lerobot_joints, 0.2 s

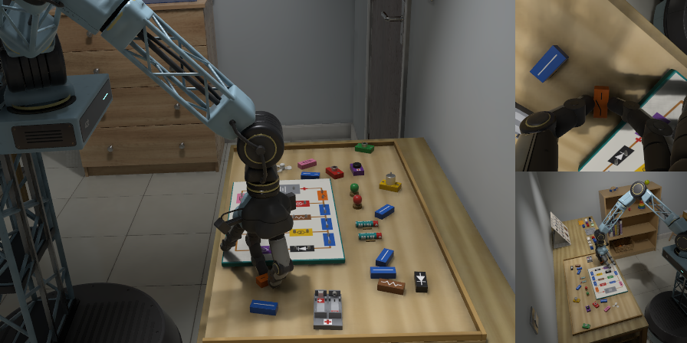R joints 68 55 40 102 -50 43 -120, 581 -426 34, 0 0 -100, -49 87 0, 17, tips 0 -21 176, 30 120 162, 0 19 178, -30 120 161. Torso joints 487. Base. Camera 578 -1379 708, -1 90 -43, 100 -2 -6
{"j1.pos": 68.2, "j2.pos": 54.9, "j3.pos": 40.2, "j4.pos": 101.6, "j5.pos": -50.5, "j6.pos": 43.2, "j7.pos": -120.0, "grip.pos": 11, "thumb_x.pos": 0.0, "thumb_y.pos": -21.3, "thumb_z.pos": 175.6, "index_x.pos": 30.3, "index_y.pos": 119.6, "index_z.pos": 161.5, "middle_x.pos": 0.0, "middle_y.pos": 18.6, "middle_z.pos": 177.7, "ring_x.pos": -30.3, "ring_y.pos": 119.7, "ring_z.pos": 161.3, "t1.pos": 487.2, "forward.pos": 0.0, "left.pos": 0.0, "turn_left.pos": 0.0}

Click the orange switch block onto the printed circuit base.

{"j1.pos": 68.2, "j2.pos": 54.9, "j3.pos": 40.4, "j4.pos": 101.5, "j5.pos": -50.2, "j6.pos": 43.5, "j7.pos": -120.2, "grip.pos": 1, "thumb_x.pos": 0.0, "thumb_y.pos": -11.1, "thumb_z.pos": 171.6, "index_x.pos": 30.3, "index_y.pos": 112.7, "index_z.pos": 166.8, "middle_x.pos": 0.0, "middle_y.pos": 2.7, "middle_z.pos": 171.7, "ring_x.pos": -30.3, "ring_y.pos": 113.0, "ring_z.pos": 167.0, "t1.pos": 487.2, "forward.pos": 0.0, "left.pos": 0.0, "turn_left.pos": 0.0}
